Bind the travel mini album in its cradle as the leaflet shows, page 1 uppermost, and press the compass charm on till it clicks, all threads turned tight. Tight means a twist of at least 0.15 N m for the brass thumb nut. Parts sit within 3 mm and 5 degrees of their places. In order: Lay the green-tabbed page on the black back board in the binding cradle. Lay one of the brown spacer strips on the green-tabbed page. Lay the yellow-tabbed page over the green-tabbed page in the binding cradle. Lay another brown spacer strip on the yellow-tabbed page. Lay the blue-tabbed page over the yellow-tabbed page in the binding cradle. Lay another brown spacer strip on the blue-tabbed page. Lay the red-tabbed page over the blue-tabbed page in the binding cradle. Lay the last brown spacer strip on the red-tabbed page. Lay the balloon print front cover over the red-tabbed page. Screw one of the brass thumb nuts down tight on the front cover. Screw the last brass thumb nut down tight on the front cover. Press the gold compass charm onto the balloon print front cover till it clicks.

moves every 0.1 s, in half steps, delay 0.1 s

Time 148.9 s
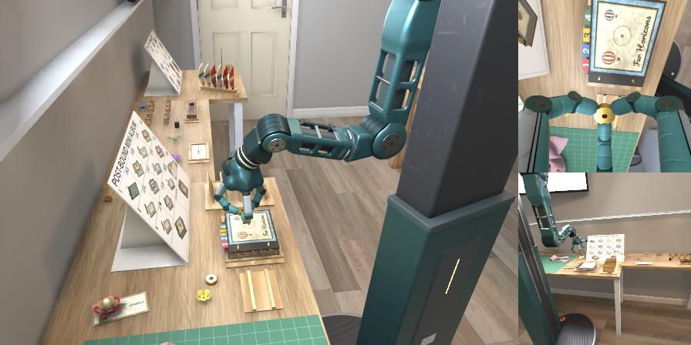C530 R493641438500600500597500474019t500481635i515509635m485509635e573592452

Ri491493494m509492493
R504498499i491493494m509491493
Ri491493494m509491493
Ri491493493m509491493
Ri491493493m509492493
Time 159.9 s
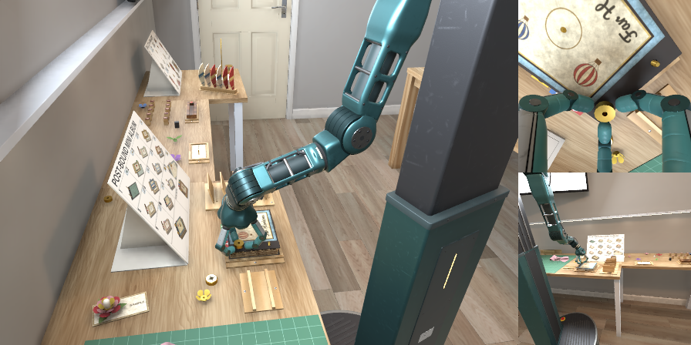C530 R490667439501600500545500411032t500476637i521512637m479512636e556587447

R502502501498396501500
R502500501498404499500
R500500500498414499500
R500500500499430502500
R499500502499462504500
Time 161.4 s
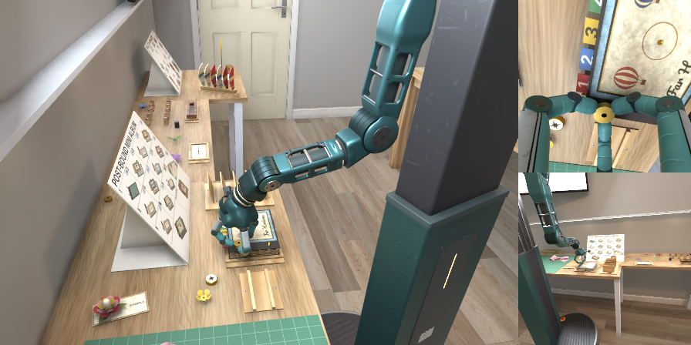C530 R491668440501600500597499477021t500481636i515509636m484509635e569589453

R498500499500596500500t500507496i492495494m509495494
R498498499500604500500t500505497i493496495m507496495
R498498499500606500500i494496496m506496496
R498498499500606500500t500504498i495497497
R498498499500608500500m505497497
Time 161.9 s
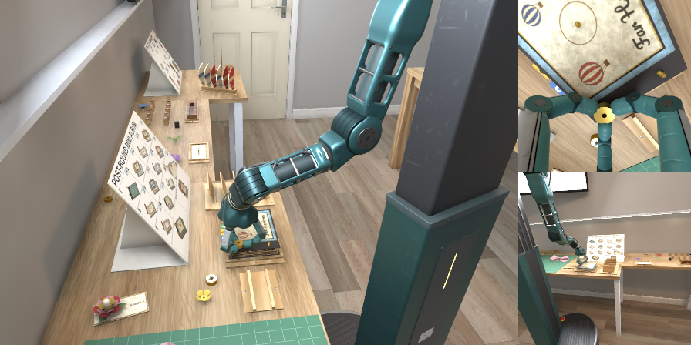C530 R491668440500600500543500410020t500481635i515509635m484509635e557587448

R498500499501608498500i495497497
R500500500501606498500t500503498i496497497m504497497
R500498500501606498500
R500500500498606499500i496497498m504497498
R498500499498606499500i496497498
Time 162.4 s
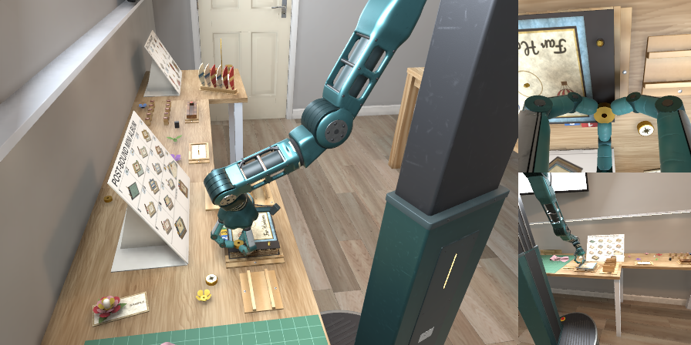C530 R490668440499600501449500414021t500481636i516509635m484509635e539581443

R500498500498606499500
R500498500498606499500
R500500500499606498500
R500500500501606498500
R500500500500606500500
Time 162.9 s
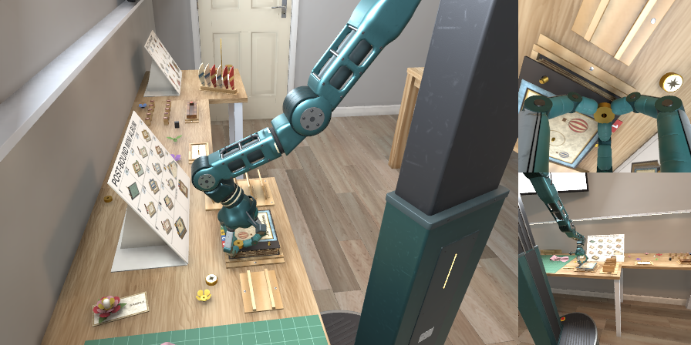C530 R490668440500600500400500494021t500481636i516509636m484509636e529575447

R501500502500606500500
R501500502498606499500
R500500500499606502500
R500500500499606502500
R502500501499606502500i497497498m504497497
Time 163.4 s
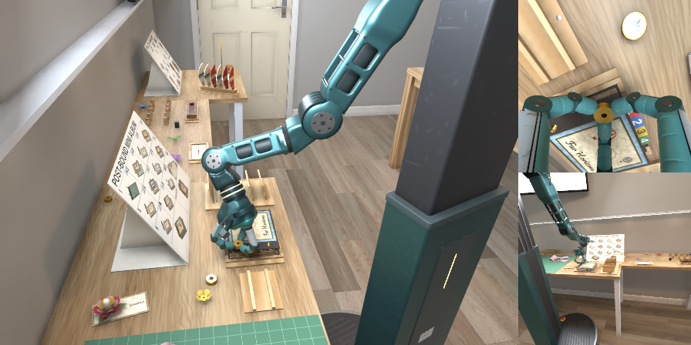C530 R490668440500600501439499579021t500481636i516509636m484509636e537581454

R502500501500606500500
R502500501500606500500
R502500501499606502500i497497497m503497497
R502500501499606502500i497497497m503497497
R502500501501606502500i497497498m504497497
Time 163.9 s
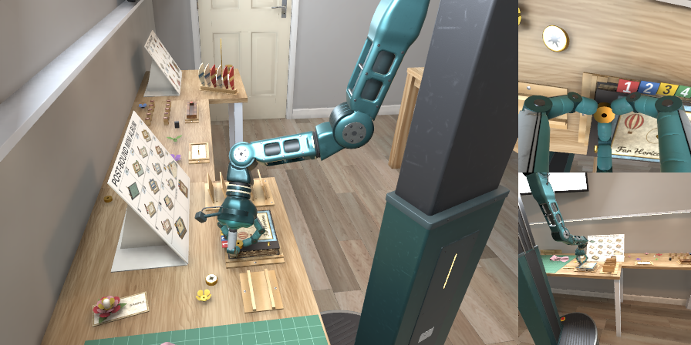C530 R491668440501600500531500595021t500481636i516509636m484509635e556587455

R501500502502600501500t500504498i496496498m504496497
R502500501502590501500i495496497m505496496
R500500500502580501500i496496497m505496497
R500500500501556502500i496496497m505496497
R500500500499524502500i496496497m504496497
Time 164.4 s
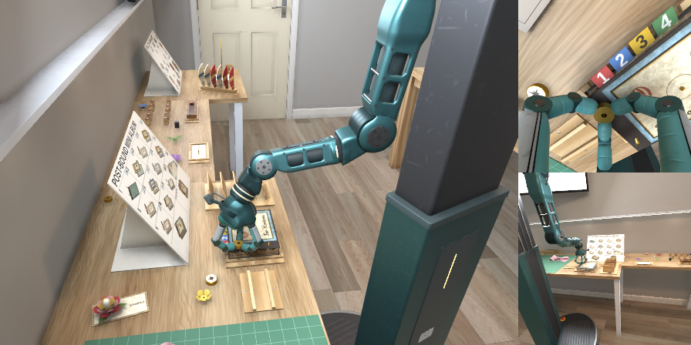C530 R491668440501600500591499541020t500481636i516509636m484509635e568589454

R500500500i497496498m504496497
R500500500500500500500i497496498m504496497
Ri497496498m504496497
Rt500503498i497496498m503496498
Rt500501499i499498499m502498499
R500498500500498500500t500499500i500500499m499500500
R500498500500496500500i501500500
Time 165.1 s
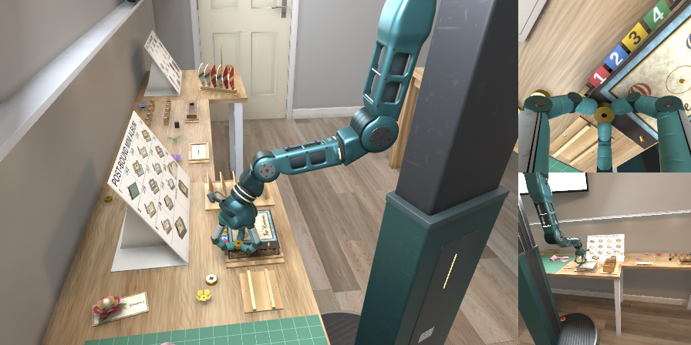C530 R491668440500600500593500536021t500481636i516509636m484509636e569589454

R500498500500492500500t500498500i501501500m498501500
R500500500500468500500t500498500i502501500
R500500500500440500500t500497500i503502500m497502500
R499500502500422500500m498501500
R499500502500408500500i502501500
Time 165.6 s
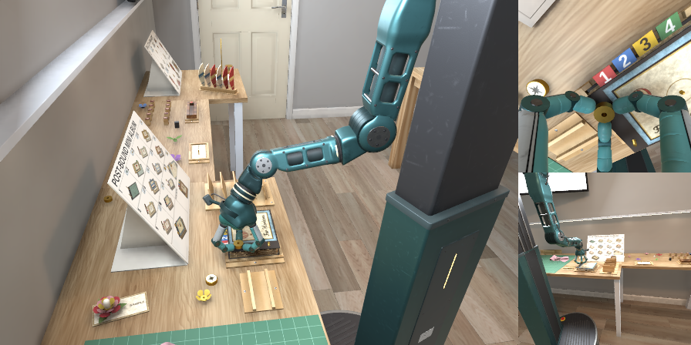C530 R491668440500600500582500557027t500478636i518511636m481511636e568589454

R498500501500398500500m499501500
R496500499498392499500i501501500
R498500499498392499500
R498498501500394500500m499500501
R499500502501394498500
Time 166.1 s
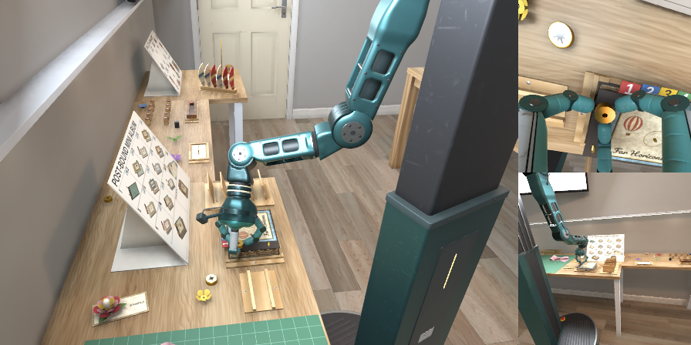C530 R491668440499600500505500600031t500476636i521512636m479512636e554587455

R500500500501394498500
R498500499501394498500
R498500499502394499500
R500498500502394501500
R500498500500394500500
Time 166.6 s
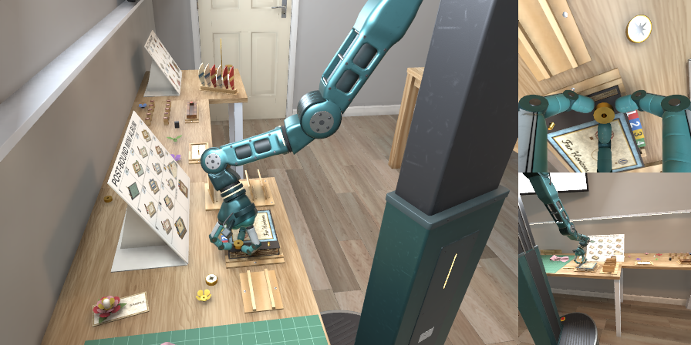C530 R490668440500600500420500560032t500476636i521512636m479512637e535580453

R500498500501394498500
R501500498502394499500
R501500498502394501500
R501500498500394500500
R501500498500394500500
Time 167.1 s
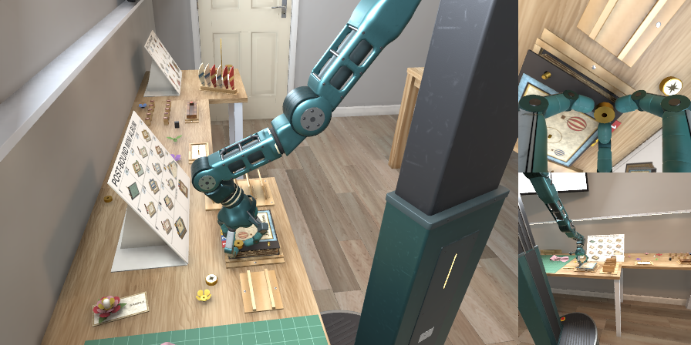C530 R490668440500600500405500468032t500476636i521512636m479512637e529576445

R501500498500394500500
R502500501502394501500
R502500501502394501500
R502500499500394500500
R502500499500394500500
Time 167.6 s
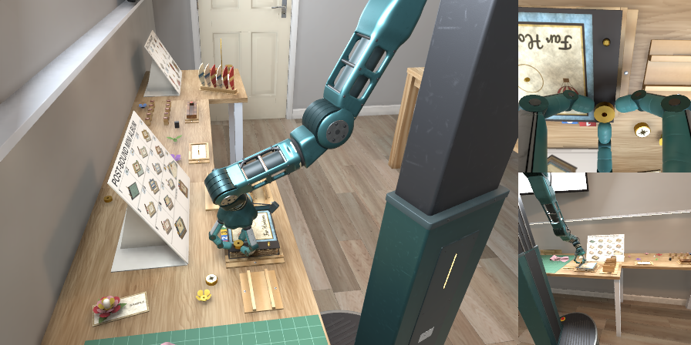C530 R490668440500600500473500404032t500476636i521512636m479512637e542582443

R502500501499394502500
R502500501499394502500
R502500501499394502500
R502502501499396502500
R502502501498398499500
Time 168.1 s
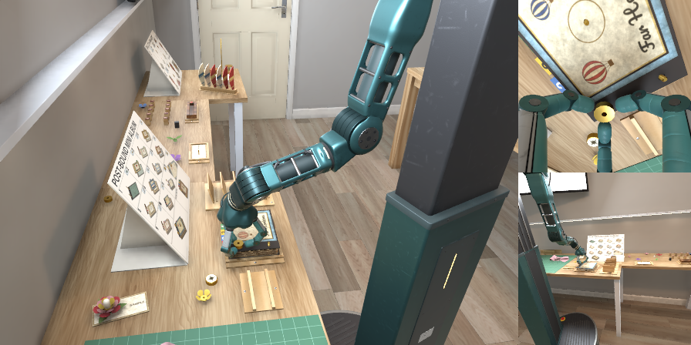C530 R491667440501600500565500424032t500476636i521512636m479512637e560588449

R502500501498406499500
R499500502498416501500
R499500502499434502500
R498500501499466502500
hold
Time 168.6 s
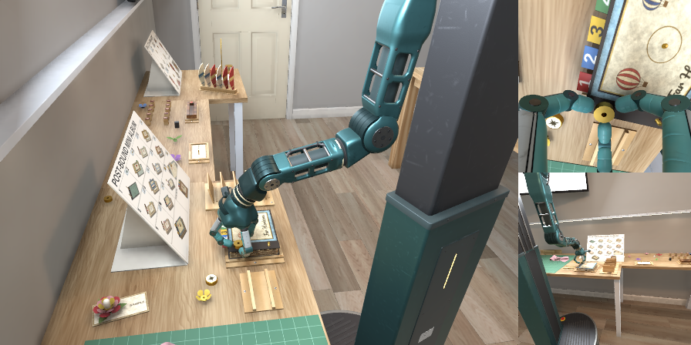C530 R491668440500600500600500494032t500476636i521512636m479512637e569589453

hold
hold
Rt500505501i496498501m505497500
R502500501500504500500
R500500500500506500500t500504500i496498500
R500500500500514500500t500501499i497499498m502499498
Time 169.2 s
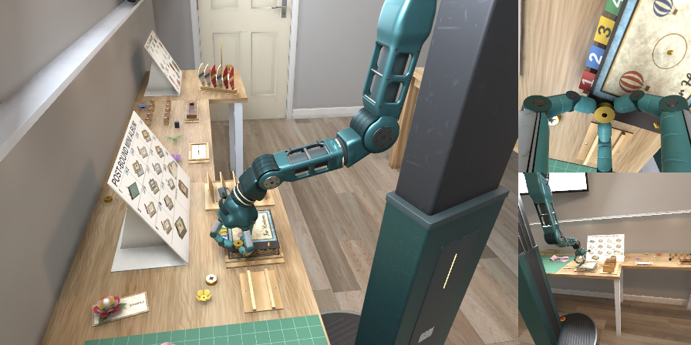C530 R491668440500600500600500497025t500480637i519511637m482510637e569589453

R502500501500540500500t500503497i494497496m506497496
R500500500500566500500t500504497i493496495m507496495
R498500499500582500500t500505497
R498498499500596500500t500505497
R498498499500604500500m507496495
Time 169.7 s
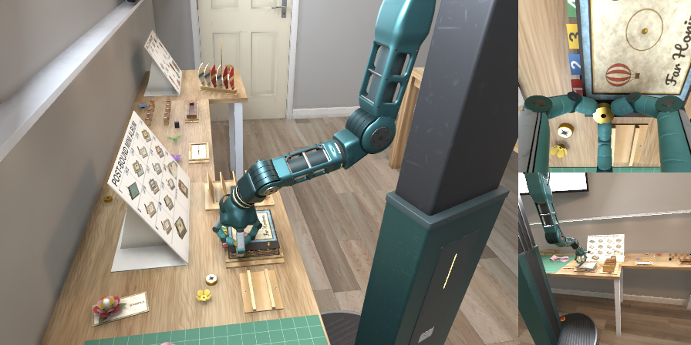C530 R491668440500600500590500456020t500481636i516509635m484509635e566589452

R498498499500606500500
R498498499500606500500m506496496
R498498499501608498500i495497497
R498500499501608498500i496497497m505496496
R498500499501606498500t500504498
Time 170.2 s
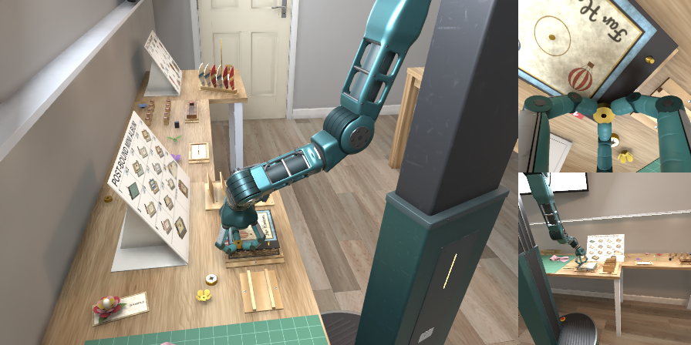C530 R491668440499600500515500401020t500481635i516509635m484509635e551585445

R500498500499606498500t500503498m505496497
R499498502498608499500i496497498m505497497
R500498500498608499500
R500498500498606499500
R500498500498606499500
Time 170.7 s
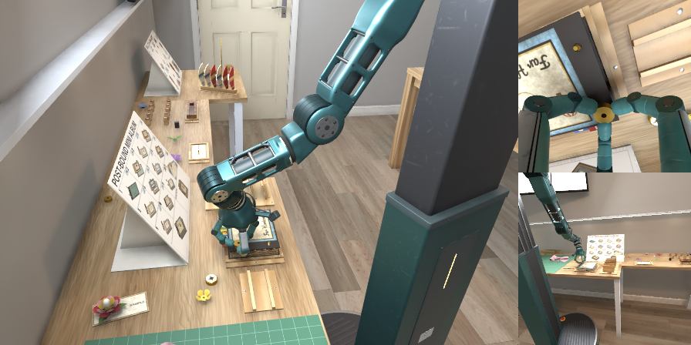C530 R490668440499600501427500432020t500481636i516509635m484509635e534578443

R500500500496608499500
R500500500496608499500
R500500500498608499500
R500500500498608501500
R500500500498608501500i497497498m504496497
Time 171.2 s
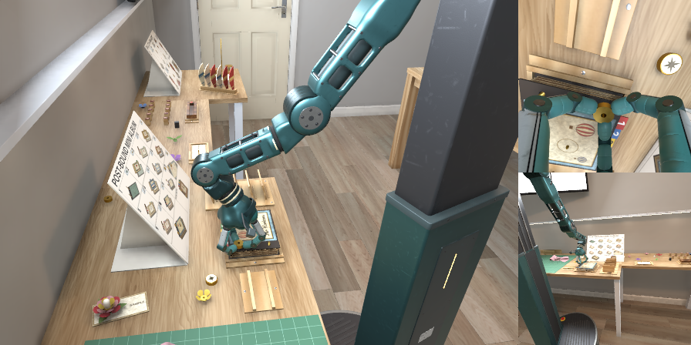C530 R490668440500600502402500522020t500481636i516509635m485509635e529576449

R500498500497608503500i497497498m504496497
R500498500497608503500i497497498m504496497
R501500498497610503500i497497498m504496497
R499500498498608501500i497497498m504496497
R498498499497608503500i497497498m504496497
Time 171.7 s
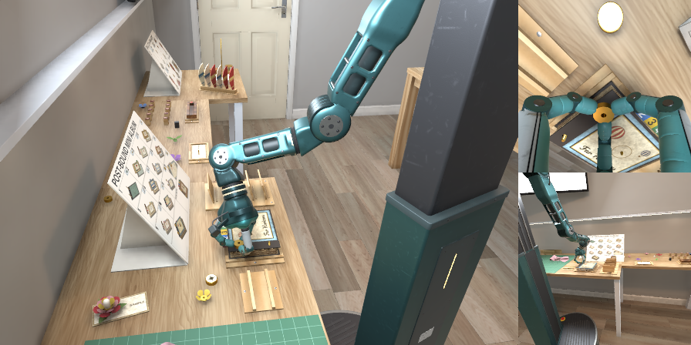C530 R491668440501600501464499593020t500481636i516509635m485509635e545584455

R498498499499608504500i497497498m504496497
R501498498499608504500i497497498m504496497
R501498498499608504500i497497498m503496497
R498498499499604504500i497497498m503496497
R498498499501592502500i497497498m503496497
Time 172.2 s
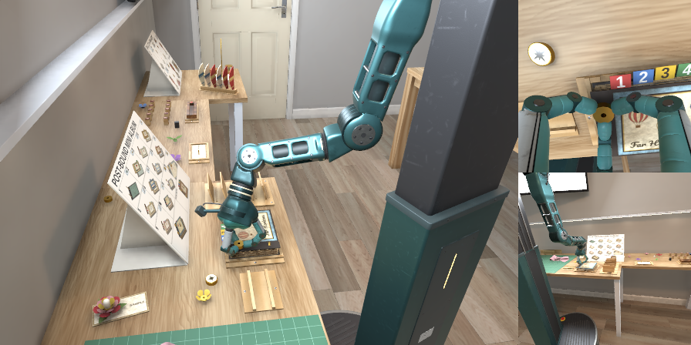C530 R491668440502600500556499583020t500480636i516509635m485509636e563588455

R498496499501584502500i497497498m503496497
R499496498499558504500i497497498m504496497
Ri497497498m504495497
R498498499t500503498i499498499m502497498
Ri500498499m501497498
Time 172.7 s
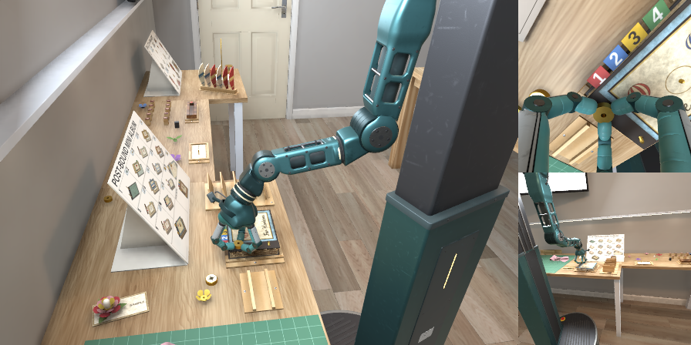C530 R491668440500600500593500536020t500480636i516509635m485509636e569589454

Ri500498499m501497498
Ri499498499m502496498
Ri498497498m503496497
Ri498497498m503496497
Rt500505498i496496498m504495497
Ri496496499m504495497
Ri497496499m504495497
Ri497497498m504495497
Rt500503498i498498498m503497498
R500498500t500501500i499499500m501499500
R500496500500498500500t500499500i501500500m499500500
R500496500500494500500t500498500i501501500m499501500
R500498500500482500500t500498499i502501499m498501499
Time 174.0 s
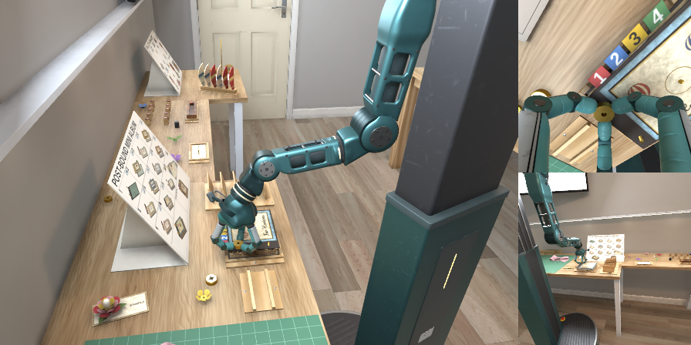C530 R491667440500600500593500538023t500480637i517510637m483510636e569589454

R500500500500454500500t500498499i502501499m498501499
R500502500500430500500t500497500i503502500m497502500
R500500500500414500500t500498500m498501500
R499500502500402500500m498501500
R498500501500396500500m499501500
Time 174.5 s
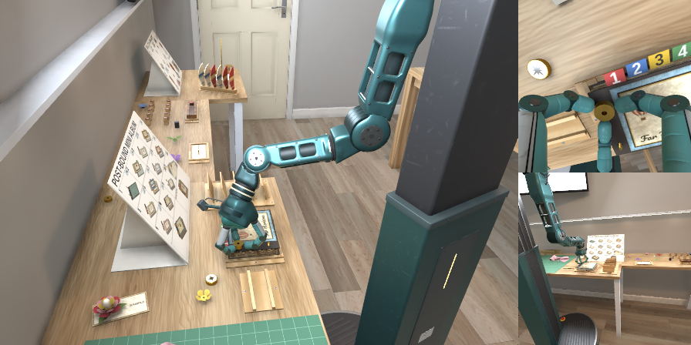C530 R491667440500600500559500581030t500476636i520512636m480511636e565589454

R498500501500394500500
R498500499501394498500t500499501
R498500499501394498500
R499500502501394498500
R499500502501392498500
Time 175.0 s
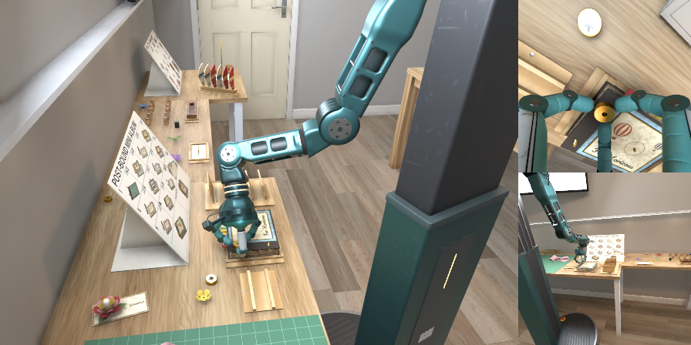C530 R490667440499600500467500594032t500475637i521512636m479512636e548585455

R500500500501392498500
R500498500501394498500m500500501
R500498500501394498500
R498500499502394501500
R501500498502394501500
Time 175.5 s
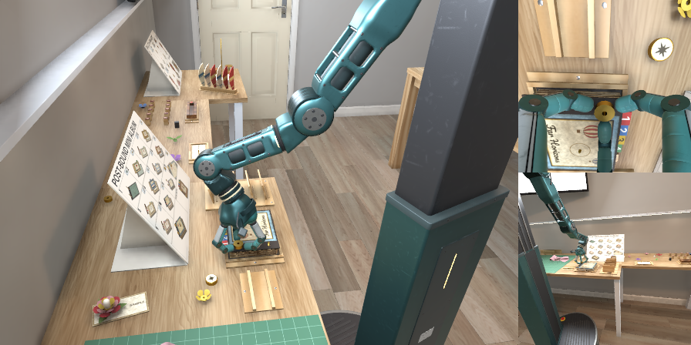C530 R490667440500600500403500525032t500475637i521512636m479512637e531577451

R501500498500394500500
R501498498500394500500
R501500498502394501500
R502500499502396501500
R502500501500394500500
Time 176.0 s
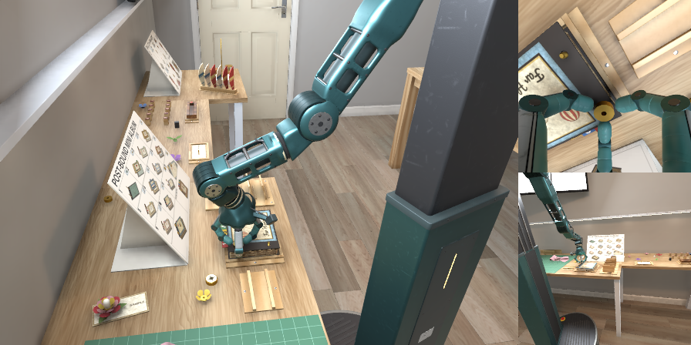C530 R490667440500600500425500434032t500475637i521512636m479512637e532577444

R500500500500394500500
R502500501502394501500
R502500501502396501500
R502500501500394500500
R502500501499394502500
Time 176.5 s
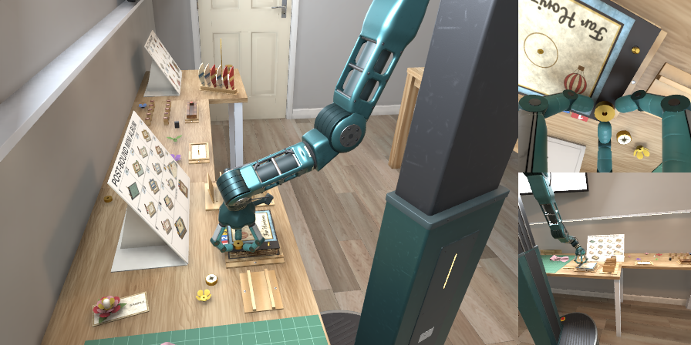C530 R490667440501600500512500401032t500475637i521512636m479512637e547584444

R502502501499394502500
R502502501499394502500
R502500501498394499500
R502500501498402501500
R500500500498412501500
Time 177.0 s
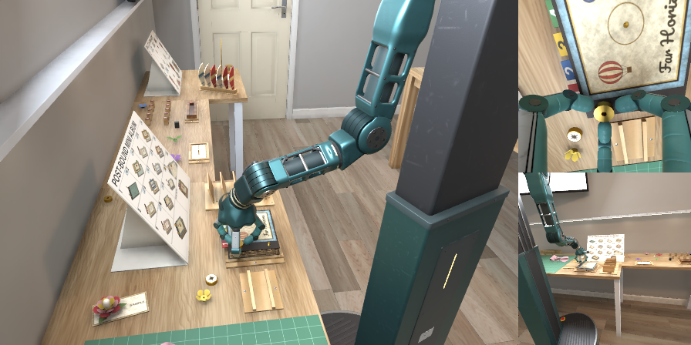C530 R491667440501600500589499454032t500475637i521512636m479512637e564588451

R500500500499424502500
R499500502499452502500
R499500502499480502500
R500500500
hold
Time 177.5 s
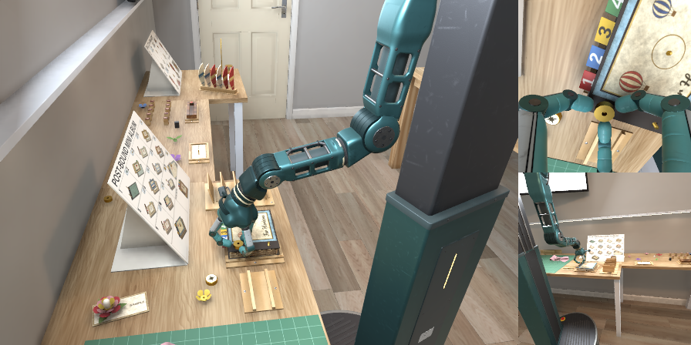C530 R490667440499600500600501498032t500475637i521512636m479512637e570589453

hold
hold
hold
R502502501
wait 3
Rt500506500i496498501m505497500
R498500499500504500500
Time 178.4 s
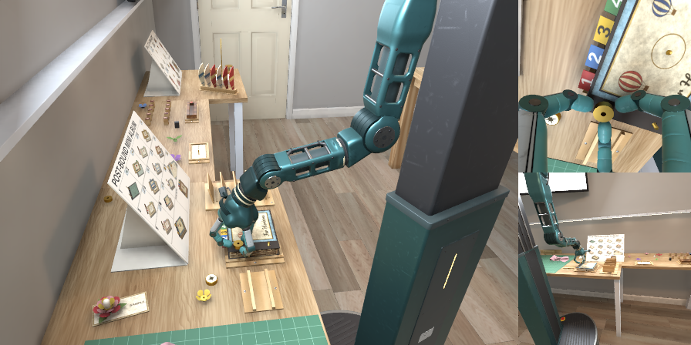C530 R491667440500600500600500498032t500475637i521512636m479512637e570589454

R498500499500506500500i496498500
R500500500501514498500t500501498i496498497m504498497
R502500501501540498500t500504496i493496494m507496494
R502500501500566500500i495497495
R500500500500582500500t500506497i494496496m507496495
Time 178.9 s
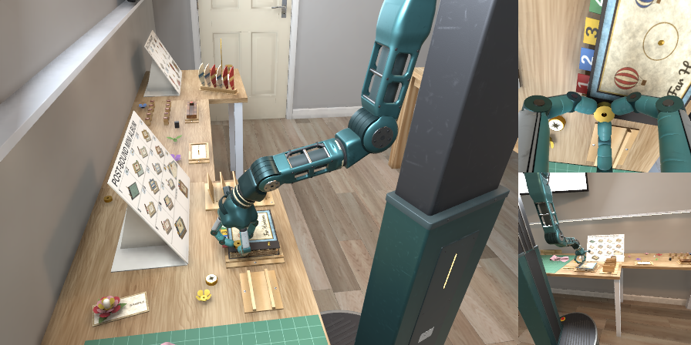C530 R491668440501600500597499477021t500480635i516509635m484509635e568589453

R498500499500596500500t500506497i493496496m508495495
R498498499500604500500t500507497i492495496m509495495
R498498499502606501500
R498498499502606501500t500506497
R499498498500606500500t500505497i494496496m507495495
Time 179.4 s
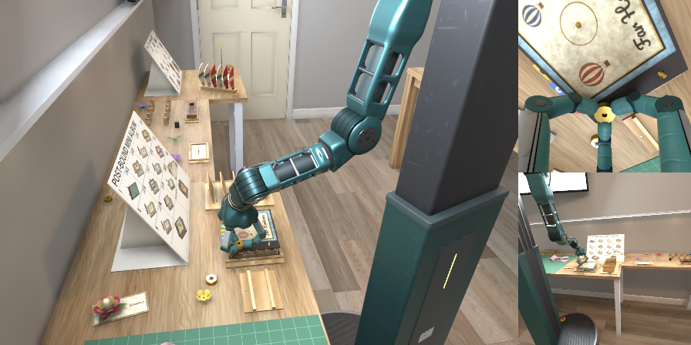C530 R491668440500600500543500410020t500481636i516509635m484509636e557587448

R498498499498606499500t500504498i495497497m506496496
R498500499499608498500t500503498i496497498m505497497
R498500499501608498500i496498498
R498498499501606498500t500503498i497498498m504497497
R500500500498606499500m504497498
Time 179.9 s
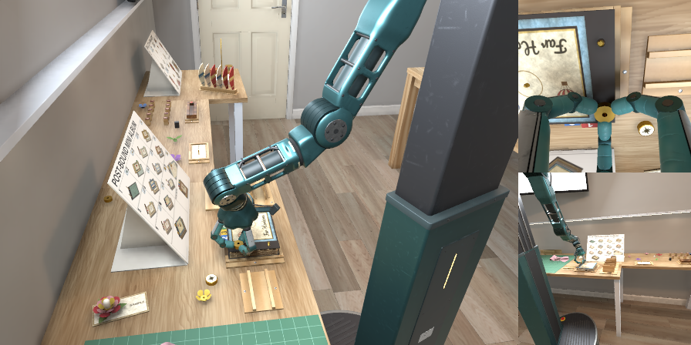C530 R490668440499600501449500414020t500481636i516509636m484509636e539581443

R500500500498606499500m504497498
R500500500498606499500
R500500500498608499500
R500500500498608501500
R500500500498608501500
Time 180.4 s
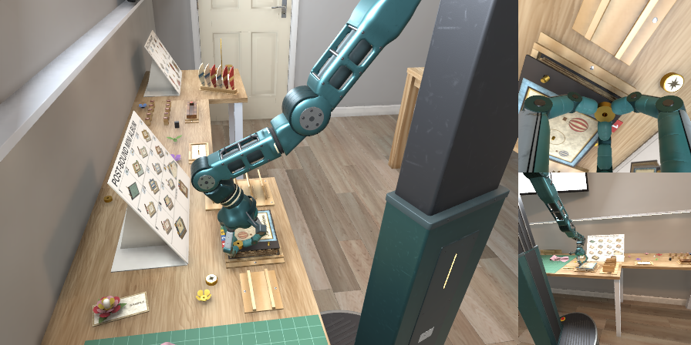C530 R490668440500600501400500493021t500481636i516509636m484509636e528575446

R500500500498608501500
R500500500496608501500
R500500500498608501500
R500500500498608501500
R500500500497608503500
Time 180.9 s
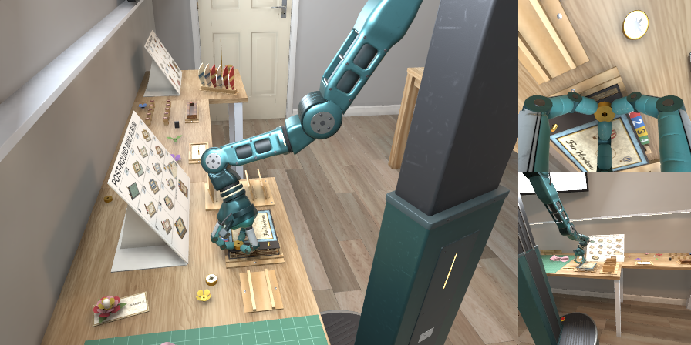C530 R491668440501600501438500579021t500481636i516509636m484509636e537581454

R498500499499608504500
R498500499499608504500
R500500500499608504500
R500500500499608502500
R500500500499608502500
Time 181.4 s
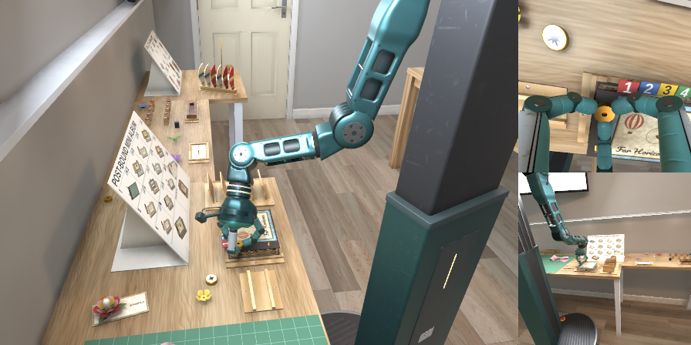C530 R491668440501600501531499595021t500481636i516509635m484509636e556587455

R500500500499602502500i497497498m505497496
R500500500501590502500
R500500500501580502500
R500500500499556504500i496497498m505496496
R500500500499526502500t500504498i496497498m505496496
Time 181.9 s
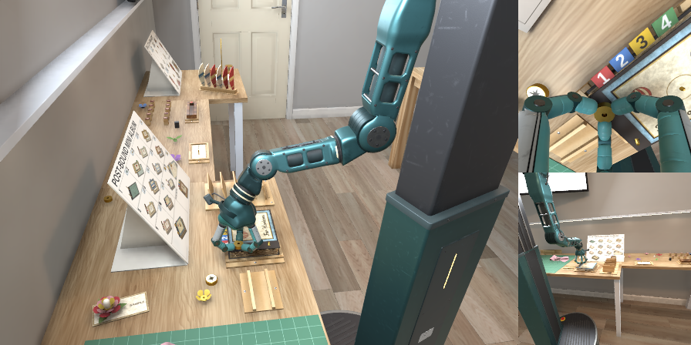C530 R491668440501600500591499541021t500481636i516509635m484509636e568589454

Rt500503499i498497499m504497498
R500500500500500500500i498498499m503497498
Rt500502499i498498499m503497498
Ri498498499m503497498
R500498500t500501499i499499499m502499499
R500498500500498500500t500500499i501500500m501500500
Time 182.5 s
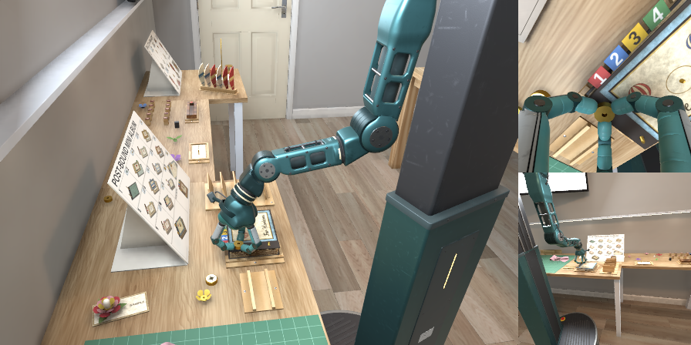C530 R491668440500600500593500536021t500480636i516509636m484509636e569589454

R500498500500494500500t500499500m499500500
R500498500500490500500t500498500i501501500m498501500
R500500500500470500500t500498500i502501500
R499500502500442500500t500497500i503502500m497502500
R499500502500422500500
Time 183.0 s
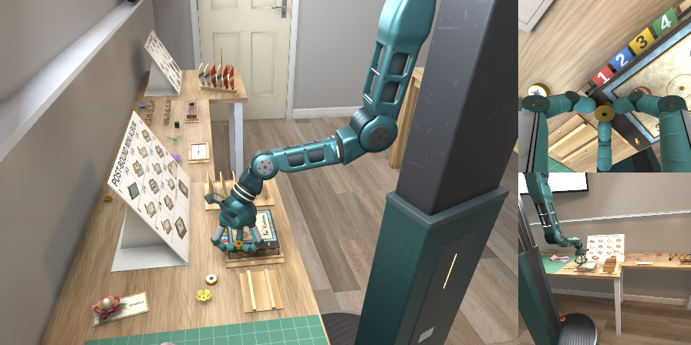C530 R491668440500600500586500551026t500478636i518511636m482510636e569589454

R498500499498408499500
R498500499498398499500m498501500
R498500501500392500500
R498500501500392500500
R498498501501394498500i501500500
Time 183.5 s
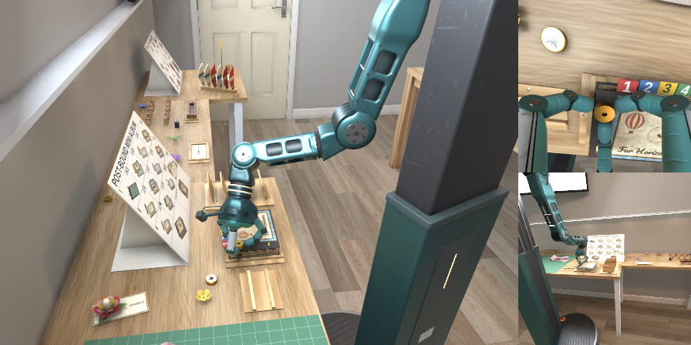C530 R491668440499600500515500599031t500476636i520512636m479512637e557587455

R500500500501394498500
R500500500501392498500
R498500499501394498500
R498498499501394498500
R500500500501394498500
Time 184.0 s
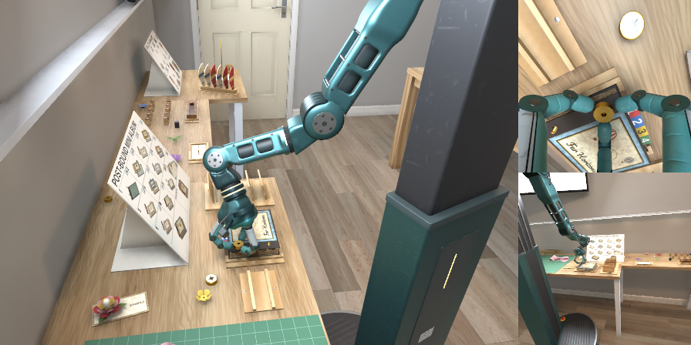C530 R490668440500600500426500568032t500476636i521512636m479512637e538581454

R500500500500394500500
R500498500502394501500
R501498498502394501500
R501498498500394500500
R501500498500394500500
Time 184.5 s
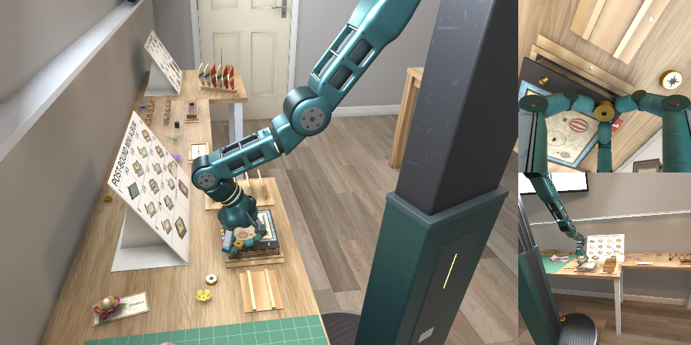C530 R490668440500600500403500477032t500476636i521512636m479512637e529576447

R501500498502396501500
R501500498502396501500
R502500501500394500500
R502500501500394500500
R502500501502394501500
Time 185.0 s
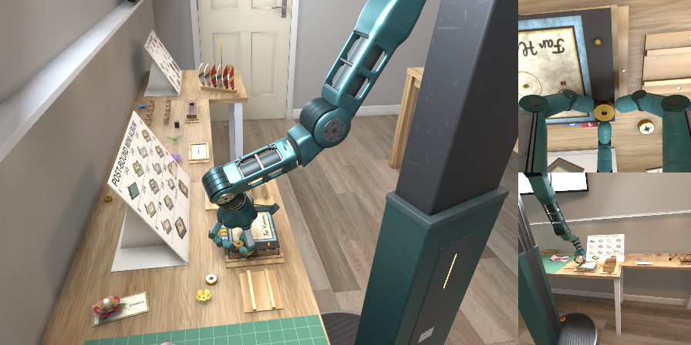C530 R490668440500600499464499407032t500476636i521512636m479512637e538580443

R502502501502394501500
R502502501500394500500
R502500499498394501500
R502500501498394501500
R502500501499394502500
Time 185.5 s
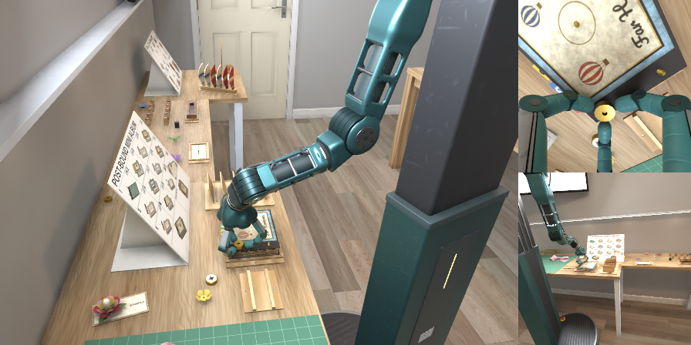C530 R490668440501600500557499418032t500476636i521512636m479512637e556587447

R502502501499398502500
R502502501498408501500
R500502500498416499500
R499500502499436502500
R498500501499466502500
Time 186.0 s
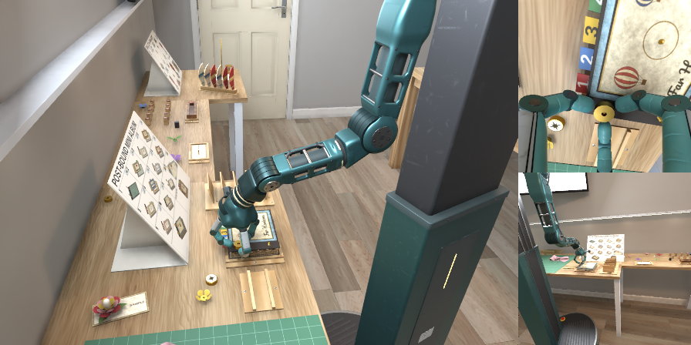C530 R491668440501600500599499489032t500476636i521512636m479512637e568589453

hold
hold
hold
R502500501500502500500t500505500i496498500m504497500
R502500501500504500500
R502500501500506500500t500504500i496498500m505497500
